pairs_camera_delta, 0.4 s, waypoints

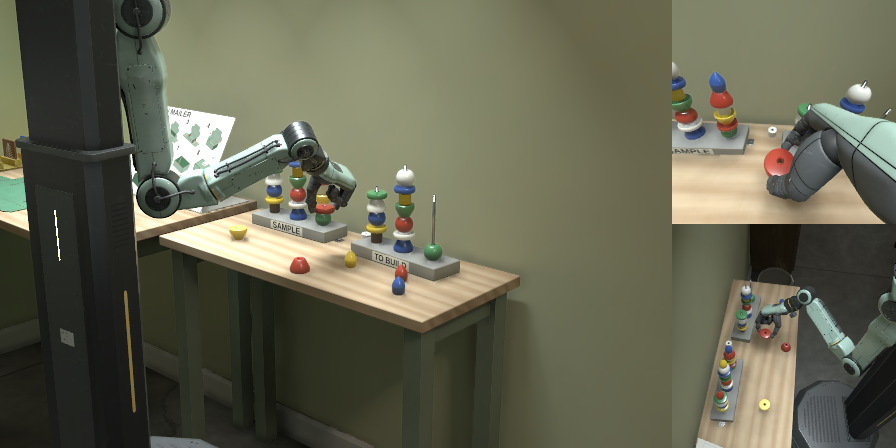R -24 -47 2250, -20 74 64, 89 -13 43, 31, tips 20 20 149, 19 86 150, 8 54 76, -13 51 67. Camera 738, 0 -96 -28

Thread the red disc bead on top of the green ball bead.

position x=+72 y=-13 z=-57 rotation rx=-0.6 ry=+16.1 rz=+4.6 grip=-16 thumb thumb_x=+1 thumb_y=+20 thumb_z=-3 index index_x=+3 index_y=-17 index_z=-4 middle middle_x=+0 middle_y=-1 middle_z=+1 ring ring_x=+0 ring_y=+0 ring_z=+0
